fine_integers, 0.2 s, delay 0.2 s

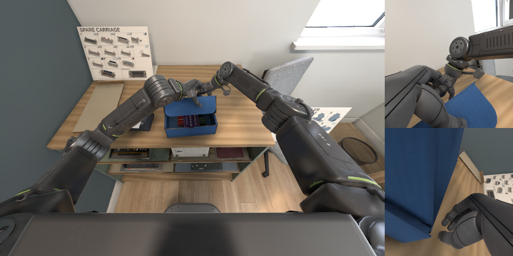R 659 -64 857, 14 0 -99, 7 100 1, 9, tips 13 28 104, 17 50 105, 3 50 105, -10 50 103, -24 52 92. L 527 -38 990, 11 -56 -82, -94 22 -27, 58, tips 13 -4 104, 17 -75 106, 3 -75 105, -11 -75 102, -23 -76 91. Base. Head 0 54. Camera 127 0 1339, 58 0 -82, 0 -100 0
65860,-6442,85666,1022,29946,67,885,1274,2845,10435,1741,4992,10520,333,4989,10481,-1027,5049,10254,-2352,5199,9212,52699,-3844,98998,16395,-22427,7805,5826,1278,-406,10426,1743,-7484,10553,297,-7499,10545,-1074,-7547,10238,-2340,-7641,9127,0,0,0,-13,9505

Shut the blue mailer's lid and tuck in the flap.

64077,-5043,85695,-233,29978,150,0,1274,3345,10435,1743,4312,10539,333,4411,10489,-1032,4231,10170,-2277,4371,9123,52388,-3665,97657,16965,-21894,6252,5439,1191,-624,10425,1742,-7264,10552,297,-7190,10546,-1073,-7327,10238,-2340,-7441,9127,-1,2,1,-12,9487
